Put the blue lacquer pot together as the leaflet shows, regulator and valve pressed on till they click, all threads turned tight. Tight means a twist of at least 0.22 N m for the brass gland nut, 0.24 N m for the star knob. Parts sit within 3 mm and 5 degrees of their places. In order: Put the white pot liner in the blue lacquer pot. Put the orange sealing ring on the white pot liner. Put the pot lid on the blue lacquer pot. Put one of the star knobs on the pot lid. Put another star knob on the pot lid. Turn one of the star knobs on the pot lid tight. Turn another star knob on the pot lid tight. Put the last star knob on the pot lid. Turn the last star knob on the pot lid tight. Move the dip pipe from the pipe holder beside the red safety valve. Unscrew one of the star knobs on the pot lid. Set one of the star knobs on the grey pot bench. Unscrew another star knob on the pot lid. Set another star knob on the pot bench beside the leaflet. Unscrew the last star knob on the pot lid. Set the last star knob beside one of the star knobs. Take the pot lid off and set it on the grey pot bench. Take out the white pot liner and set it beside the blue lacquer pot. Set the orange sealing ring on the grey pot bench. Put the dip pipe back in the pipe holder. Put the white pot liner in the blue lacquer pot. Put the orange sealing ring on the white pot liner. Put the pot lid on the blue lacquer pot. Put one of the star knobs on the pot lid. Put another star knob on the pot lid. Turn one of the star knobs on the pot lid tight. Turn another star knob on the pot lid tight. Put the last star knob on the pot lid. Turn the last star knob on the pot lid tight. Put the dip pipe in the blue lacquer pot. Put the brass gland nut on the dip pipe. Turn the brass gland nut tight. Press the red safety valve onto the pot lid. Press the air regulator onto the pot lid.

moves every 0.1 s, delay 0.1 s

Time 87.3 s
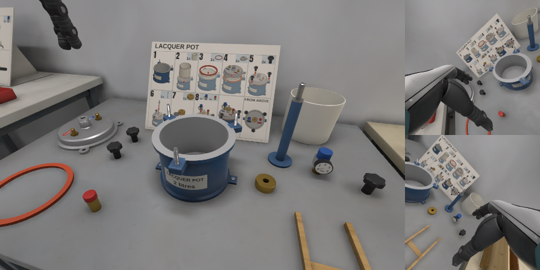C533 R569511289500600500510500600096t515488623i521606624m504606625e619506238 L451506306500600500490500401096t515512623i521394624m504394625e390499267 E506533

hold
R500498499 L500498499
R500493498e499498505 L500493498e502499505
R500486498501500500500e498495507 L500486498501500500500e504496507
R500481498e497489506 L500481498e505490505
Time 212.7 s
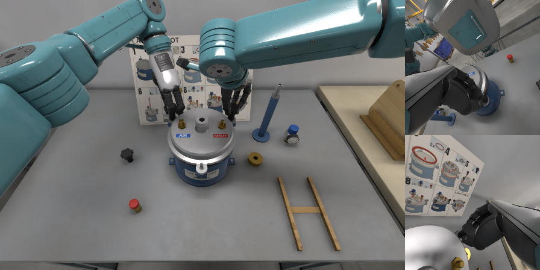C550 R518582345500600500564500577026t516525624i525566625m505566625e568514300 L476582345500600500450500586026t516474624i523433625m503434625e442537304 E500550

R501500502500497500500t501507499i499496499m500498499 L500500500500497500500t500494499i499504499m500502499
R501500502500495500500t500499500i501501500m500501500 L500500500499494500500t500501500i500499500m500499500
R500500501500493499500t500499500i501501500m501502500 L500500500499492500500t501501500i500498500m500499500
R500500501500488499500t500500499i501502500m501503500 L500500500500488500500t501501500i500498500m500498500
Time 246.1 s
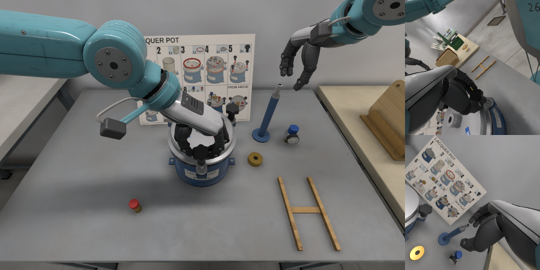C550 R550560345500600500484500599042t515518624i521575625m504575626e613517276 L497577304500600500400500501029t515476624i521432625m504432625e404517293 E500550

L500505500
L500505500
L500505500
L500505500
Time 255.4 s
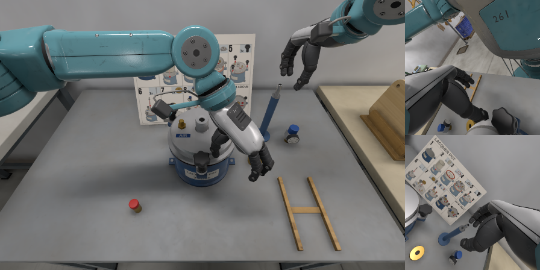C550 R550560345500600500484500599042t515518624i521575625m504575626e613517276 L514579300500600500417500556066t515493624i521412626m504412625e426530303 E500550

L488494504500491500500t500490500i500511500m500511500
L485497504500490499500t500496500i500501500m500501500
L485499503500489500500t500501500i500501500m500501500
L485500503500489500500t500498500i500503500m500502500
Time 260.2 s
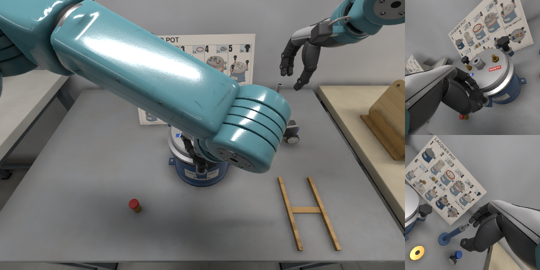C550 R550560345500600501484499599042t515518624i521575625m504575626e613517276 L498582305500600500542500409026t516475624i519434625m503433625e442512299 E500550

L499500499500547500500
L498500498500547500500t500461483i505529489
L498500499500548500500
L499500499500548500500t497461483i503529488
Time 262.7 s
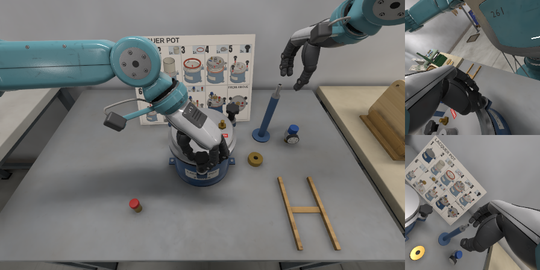C550 R550560345500600501484499599042t515518624i521575625m504575626e613517277 L497582303500600500406500534027t514476624i525437625m503431626e407531297 E500550

L502499505500488500500t498500499i499499499m500497500
L501500503500484500500t498501499i499499499m500495500
L500500502500475500500t499506499i498490499m500492499e494482494
L500500501499467500500t501506500i498489500m500495500
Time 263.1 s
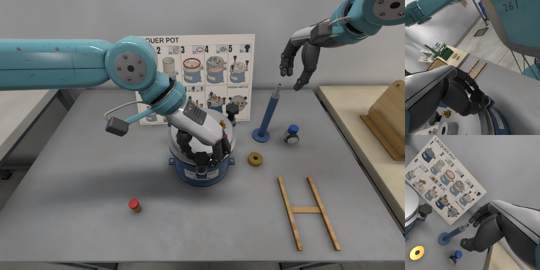C550 R550560345500600500484500599042t515518624i521575625m504575626e613517276 L498582305500600501400500510037t513480624i525431625m504425625e404526295 E500550

L500499500499472500500t502504500i496490500m500499500
Lt502500500i497497500
L500500500500497500500t501499500i498501500
hold
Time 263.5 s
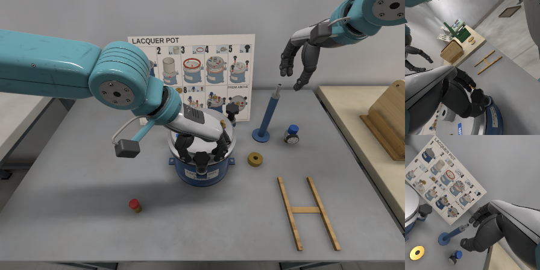C550 R550560345500600500484500599042t515518624i521575625m504575626e613517276 L498582305500600500401500485044t515483624i521423625m504424625e403521294 E500550

Li500500501m501501500
Lt500495501i500504501m501505500
L500501500500502500500i500505500m500505500
L500501500500503500500i500506500m500505500
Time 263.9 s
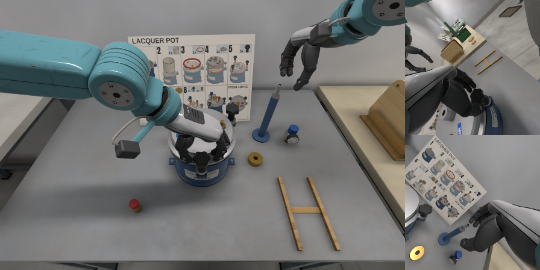C550 R550560345500600500484500599042t515518624i521575625m504575626e613517276 L498582305500600500401500486038t515480625i521426626m504428625e403522294 E500550

L500500500500504500500t500499500i500507500m500505500
L500500500500504500500i500506500m500505500
L500500500500504500500i500507500m500505500
L500500500500506500500i500502500m500505500
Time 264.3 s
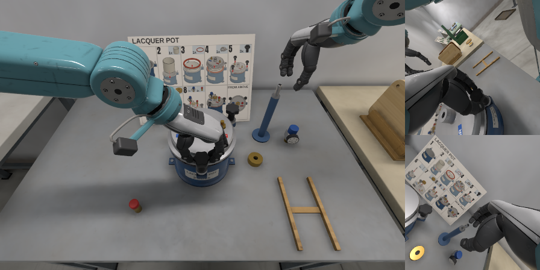C550 R550560345500600500484500599042t515518624i521575625m504575626e613517276 L498582304501600500400501492032t515480625i521432626m504433626e403523294 E500550

L500501500500508500500t500497499i500503499m500501499
L499501500500511500500t501480496i500513496m500505498
L499500499500513500500t503467489i499522492m500509496
L500500499500514500500t502470491
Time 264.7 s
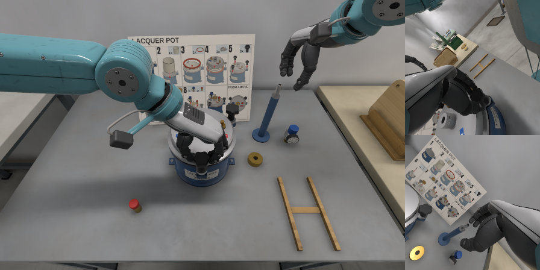C550 R550560345500600500484500599042t515518624i521575625m504575626e613517276 L498582304501600500400501509027t517476624i521433626m504435625e404526295 E500550

L500500499500515500500t502468489i499524491m501510496
L500500499500515501500t501465486i500527489m501511495e507505504
L500500499500515501500t500461484i500529488m501511495
L499500498500515500500t498462484
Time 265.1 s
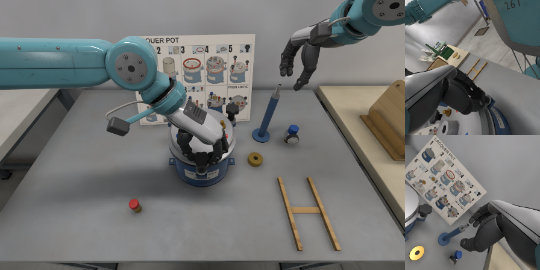C550 R550560345500600500484500599042t515518624i521575625m504575626e613517276 L498582305500600500404500527026t521476624i522433626m504437624e406529296 E500550

L499500497499516500500t496462484
L499500497499514501500
L499500497500510501500
L500500499500499500500
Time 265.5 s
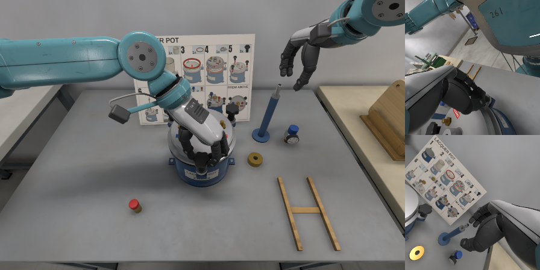C550 R550560345500600500484500599042t515518624i521575625m504575626e613517276 L498582305500600500409500543025t522475624i522433626m504438624e409532298 E500550

Lt494462484m501509496
hold
hold
L499500499t493462484
hold
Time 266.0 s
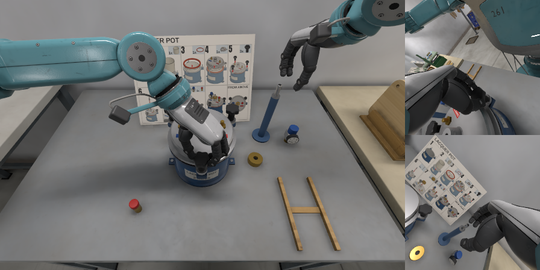C550 R550560345500600500484500599042t515518624i521575625m504575626e613517276 L498582305501600500408501539026t521475624i522433626m504437624e408532298 E500550

Rt500497501i500504501m500496498
Rt500488502i498514502m501482487
Rt500478501i496524500m501470468 Lt492462484
Rt501475498i495524497m502475458
Rt500481497i496516497m501487464
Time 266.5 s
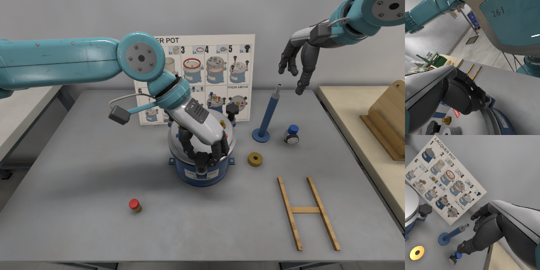C550 R550560345500600500484500599059t515498626i517598626m505546595e613517276 L498582305501600500408501539026t521475624i522433626m504437624e408532298 E500550

Rm501496483
Rt500496499m500499494 L500500499500501500500t491462483
Rm500500497
Rt500502501i500497501m500501497 Lt497471490i498523492m500507497
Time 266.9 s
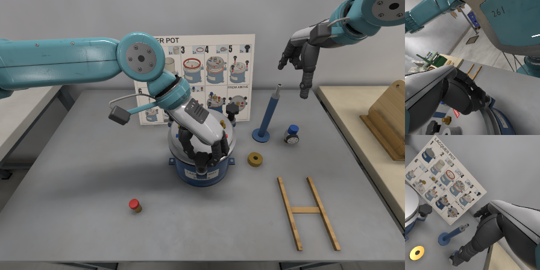C550 R550560345500600500484500599070t515488623i515604624m506543576e613517276 L498582305501600500408501538026t520476624i522433626m504437624e408532298 E500550

Rt500508501i500491501 Lt497490498i499508498m500502499
Rt500512501i500487501 L500501500t500501500i500499500m500499500
Rt500513501 Lt500501500i501499500
R500500501 L499499500t499501500i501498500m500498500
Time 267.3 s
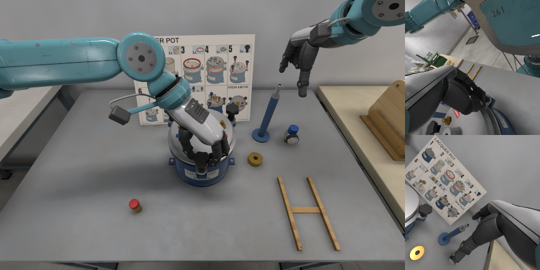C550 R550560345500600500484500599050t515501627i515590626m506544575e613517276 L498582305501600500408501539030t521478625i522430626m504436625e408532298 E500550

R501500507i500494499 L499492499t499501500i501498500m500498500
R501499513t500503498i500490499 L499483500t498504500i500495500m500493500
R502498521t500507499i500489500 L498476500t497506499i499493499m500489500
R503499527t500510500i500489500 L495474501500499500500t496504499i499496499m500491500
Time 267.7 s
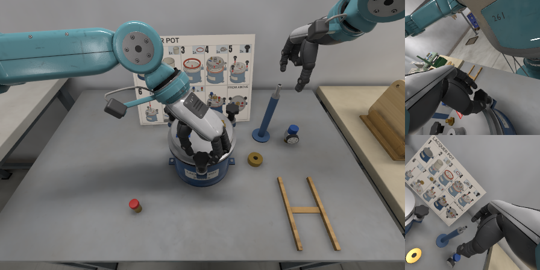C550 R551560350500600500484500599041t515506624i515581625m506544575e611518279 L498576305501600500408501539039t519481624i522426626m504429625e408529297 E500550

R503506523t500511500i500488500 L486475500500497500500t496501500e487485492
R502511515t500511500i500495500 L475478500500496500500m500499500e478486487
R501514507t500509500i500495500 L464483500500495500500
R500514502t500501500i500499500 L456487501500493500500
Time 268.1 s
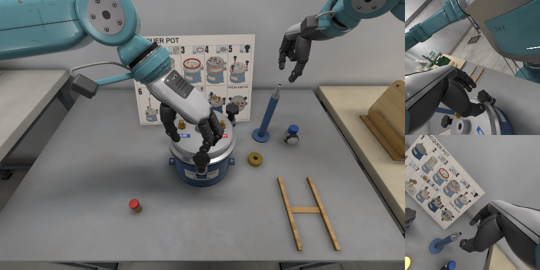C550 R552564357500600500484500599024t515519625i515572626m506544574e608520282 L488567305501600500406501534043t516482624i522424625m504424625e399525292 E500550

R499509500t501507499i501487498m500500499 L451489501500492501500
Rt500501500i500498500m501500500 L451489501500492501500e464499470
Rt500502500m501500500 L454489501500493501500e468499470
Rt499502500m500500501 L458490500499494501500e473501472
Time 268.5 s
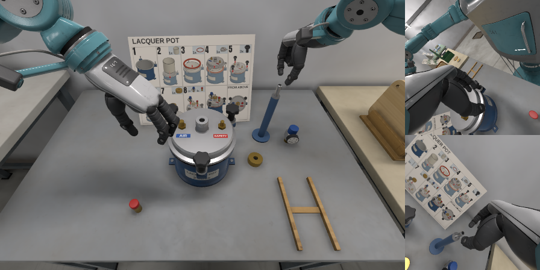C550 R552566357500600500484500599019t515522624i516568625m507544574e609521282 L465562306500600501403500522043t516482624i522424625m504424625e383525280 E500550

Rm499500500 L467493501499495500500e481501478
Rt500502500 L478495500500496500500
R501500500 L489498500
hold
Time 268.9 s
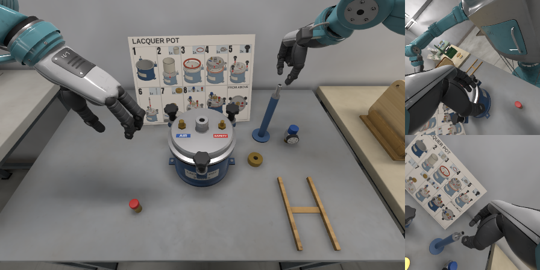C550 R552566357500600501484500599017t515524624i516568626m506544574e609521282 L457560306501600501402500518043t516482624i522424625m504424625e377525272 E500550

hold
hold
R500506500t500503500i499497500
R500512500t500504499i500496499
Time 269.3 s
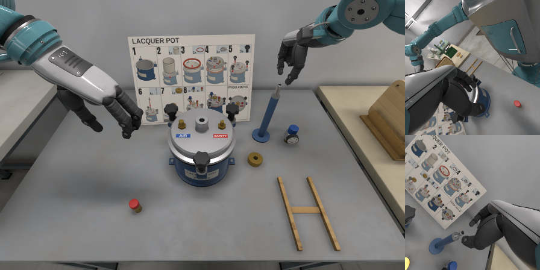C550 R552566357500600501484499599016t515525624i515568626m506544574e609521282 L457560306500600500402500518043t516482624i522424625m504424625e377525272 E500550

R500517500499499500500t501516496i502484495m500500498
R500517501t500503500i500498500m501500500
R500517501t501509498i501491498m500500499e500504501
R500514500t500494502i499507502m500500501
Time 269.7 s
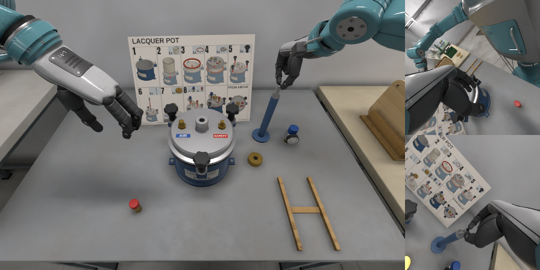C550 R552574358500600500483500599004t515533623i516560624m506543573e609524283 L457560306500600500402500518043t516482624i522424625m504424625e377525272 E500550

R500508500t500496501
Rt500494502i499507502
Rt499498501i499503501
Rt500499500
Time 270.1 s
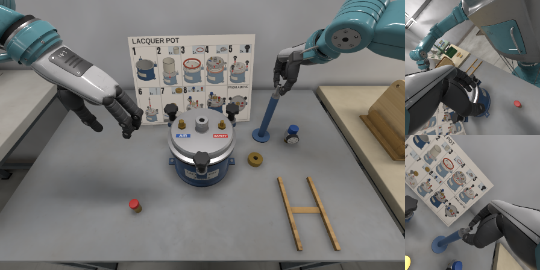C550 R552576358500600500483500599010t515529624i515565626m506544574e609524283 L457560306500600500402500518043t516482624i522424625m504424625e377525272 E500550

Ri500499500
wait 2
Rt500502500i500497500
Rt500504500i500495500
Ri500494500
Rt500504500i501494500
Rt500504500i501494500
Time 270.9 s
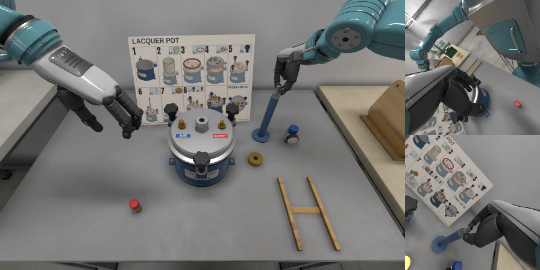C550 R552576358500600500483500599005t515532624i516560626m506544574e609524283 L457560306500600500402500518043t516482624i522424625m504424625e377525272 E500550

Ri501494500
Rt499500500i500497499
Rt500505498i501493497m500500499
Rt501511496i502489495m500500497
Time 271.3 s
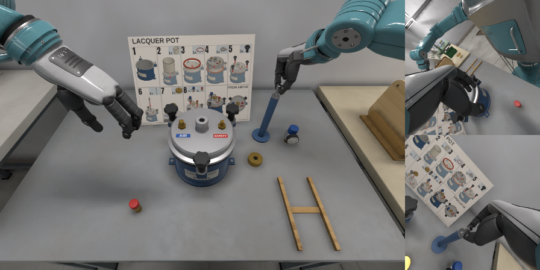C550 R552576358500600500483500599002t515533625i516556626m506544574e609524283 L457560306500600500402500518043t516482624i522424625m504424625e377525272 E500550

Rt502514495i502487495
R500498500m500500497
R500491500m500500497
R500480500m500500497
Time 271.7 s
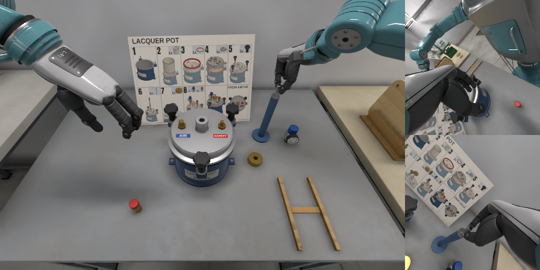C550 R552575358500600500483500599000t515535623i516555625m506544571e609524282 L457560306500600500402500518043t516482624i522424625m504424625e377525272 E500550

R500468500m500500497
R499458500i502487495m500500497
R499454500t502514496i503486495m500500497e495480498 Le500500500
R500454499i503486494m500500497e493479499
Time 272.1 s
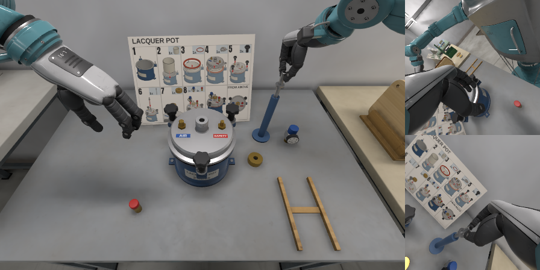C550 R552561358500600500483500599000t515535623i516555625m506544567e608518282 L457560306500600500402500518043t516482624i522424625m504424625e377525272 E500550

R500454499m500500497e492479499
R500454500
R500454500
R499454500t502514495m500501499
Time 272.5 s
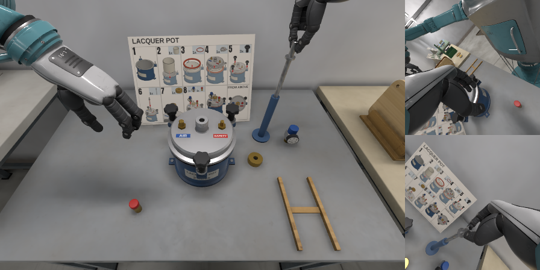C550 R552541358500600500483500599000t515535624i518554625m506544564e604510282 L457560306500600500402500518043t516482624i522424625m504424625e377525272 E500550

R496455498500498500500
R490457495500496500500
R478464489500492500500e485482500
R465474483500487500500e485483500
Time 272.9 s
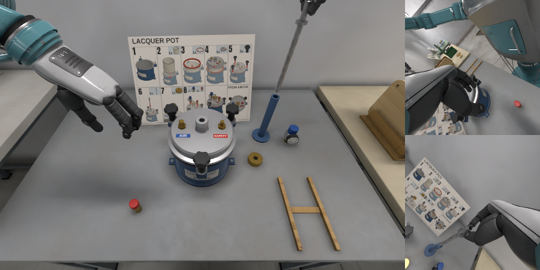C550 R549523356500600500479500598000t515536624i518555625m506545563e598502282 L457560306500600500402500518043t516482624i522424625m504424625e377525273 E500550

R456486478500484499500e486490503
R452495476500483500500e487496506
R451501475500482500500e487498507
R451501475500482500500t503514495e485497507
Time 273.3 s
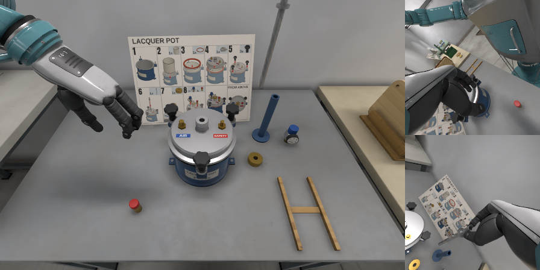C550 R530518347500600500457500590000t515536624i518555625m506545563e592499284 L457560306500600500402500518043t516482624i522424625m504424625e377525273 E500550

R451500475500482500500e482497508
R451500476499482501500e480499509
R454502477499483501500e479499509
R458504479500485501500e481500508
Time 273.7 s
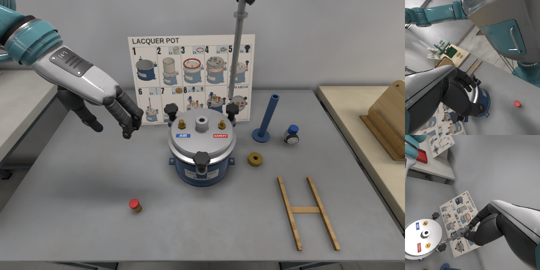C550 R510518336500600500435501576000t516536624i518555625m506545563e584498288 L457560306500600500402500518043t516482624i522424625m504424625e377525273 E500550

R469509484500488500500e487503507
R482516490500493500500e494506506
R492518496500497501500e501507504
R497518499
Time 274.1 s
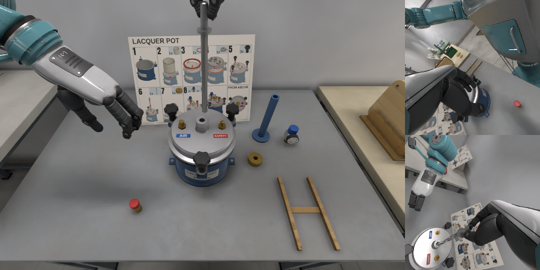C550 R498523330501600500424500565000t516536624i518555625m506545563e580500290 L457560306500600500402500518043t516482624i522424625m504424625e377525273 E500550

R499511500t504514495
R500504500500499500500
hold
hold
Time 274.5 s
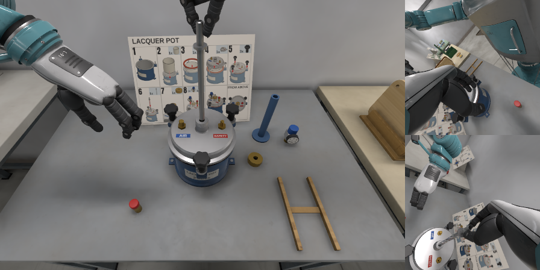C550 R498527330500600500424500565000t518540622i518550623m506545563e581501291 L457560306500600500402500518043t516482624i522424625m504424625e377525273 E500550

Rt499509497i501490496
Rt497496502i498504502m500499511
Rt497499502i498502502
Rt498501501i498500501
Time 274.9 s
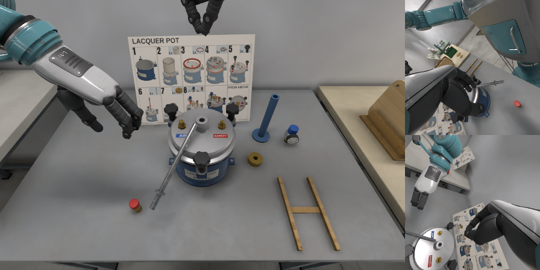C550 R498527330500600500424500565000t516538624i517553625m506543571e581501291 L457560306500600500402500518043t516482624i522424625m504424625e377525273 E500550

Rt500504500i500498500m500500503
Rt500505500
Rt501504499i501495499
Rt500504498i501494498m500500497
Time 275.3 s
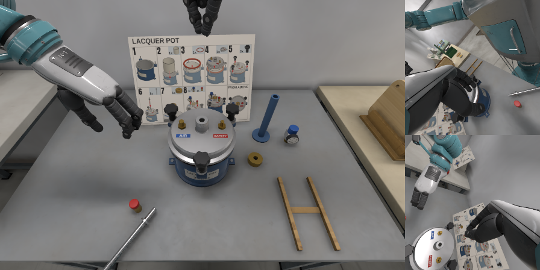C550 R498527330500600500424500565000t515540625i517553626m506544574e581501291 L457560306500600500402500518043t516482624i522424625m504424625e377525273 E500550

Rt500504498i501494498
Rt500504499m500500497
Rm500500497
Rm500500497
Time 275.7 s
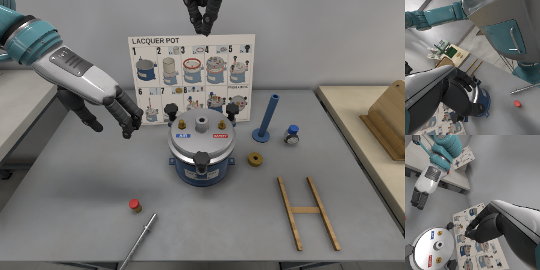C550 R498527330500600500424500565000t515540624i517551625m506544570e581501291 L457560306500600500402500518043t516482624i522424625m504424625e377525273 E500550

hold
hold
Ri500496499
hold
